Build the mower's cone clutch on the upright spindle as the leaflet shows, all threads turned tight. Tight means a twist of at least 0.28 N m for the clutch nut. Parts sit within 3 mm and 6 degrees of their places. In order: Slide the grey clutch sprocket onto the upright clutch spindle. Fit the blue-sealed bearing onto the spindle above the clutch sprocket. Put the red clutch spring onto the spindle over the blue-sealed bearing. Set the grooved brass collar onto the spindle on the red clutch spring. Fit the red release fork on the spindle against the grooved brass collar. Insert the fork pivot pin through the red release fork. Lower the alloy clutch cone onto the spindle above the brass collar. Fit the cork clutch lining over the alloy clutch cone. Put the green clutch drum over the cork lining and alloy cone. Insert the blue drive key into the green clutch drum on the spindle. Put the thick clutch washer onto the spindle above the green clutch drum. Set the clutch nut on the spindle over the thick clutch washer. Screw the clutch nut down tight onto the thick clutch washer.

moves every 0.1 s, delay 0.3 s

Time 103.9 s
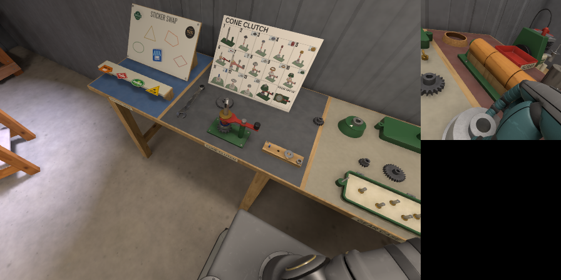C556 R693648268500591542600500501018t513518604i513559605m505537556e599570257

R477459533500489500500t502515496i502485496m500501498
R466468542500488500500t502517496i502483495
R456475548500488500500
R450480550500488500500
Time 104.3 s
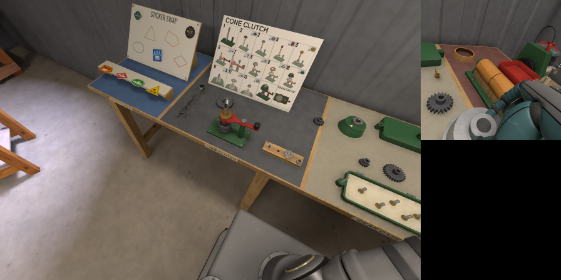C556 R691633273496591542600500509017t512518604i513559605m505537554e594566257

R446484549500489500500
R444486548500489500500
R443488547500489501500
R442488547500489501500
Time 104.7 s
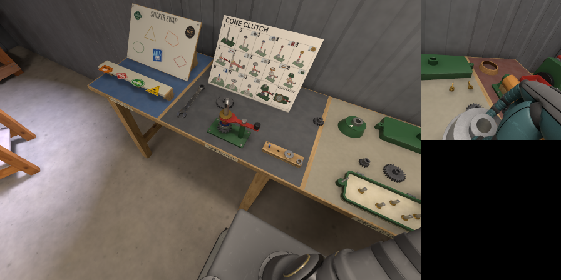C556 R677625288491591541598500522017t512518604i512559605m505538553e584557259

R441489546500490501500
R441489546500490500500
R441489545500490500500
R441489544500490500500
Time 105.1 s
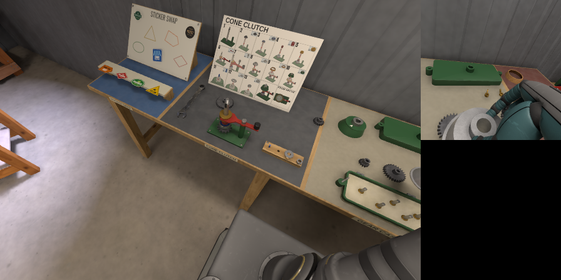C556 R658621304486591540594500534017t512518604i512559605m505538552e572550257

R440489544500490500500
R440489544500490501500
R440489543500490501500
R439489543500489501500
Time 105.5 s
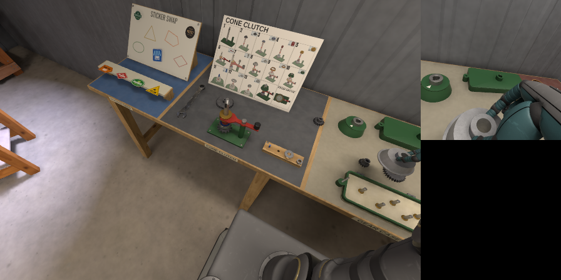C556 R638618318482591538590500544017t512518604i512559605m505538552e562546253

R439488542500489500500
R438488540500489500500
R437488538500489500500
R436487536501489500500
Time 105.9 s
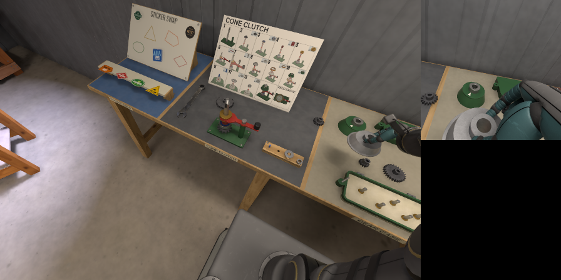C556 R618615332477591535584500554017t512518604i512559605m505538552e557545249

R434487532501488501500
R432487528501488501500
R430487524500488501500
R429487521500489500500
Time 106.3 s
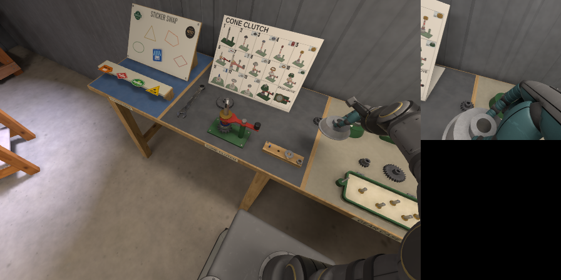C556 R598611345474591532577500564017t512518604i512559605m505538552e554544247

R429488518500489500500
R428488516500490500500
R428488515500490500500
R428488514500490501500
